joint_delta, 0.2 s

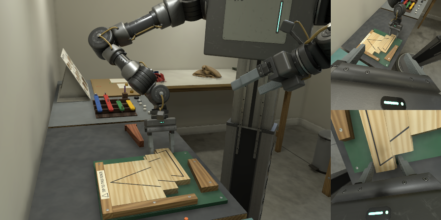R joints 55 51 -110 122 -30 -46 -92, 335 -231 889, 24 24 -94, 70 -71 0, 65. L joints 75 41 -72 106 -57 25 -137, 479 80 1205, -18 -80 -58, -90 37 -22, 110. Torso joints 923. Base. Camera 1166 205 1361, -84 -43 -32, -47 88 4

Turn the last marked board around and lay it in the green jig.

R499501500503499495506505 L500501500501500500500500
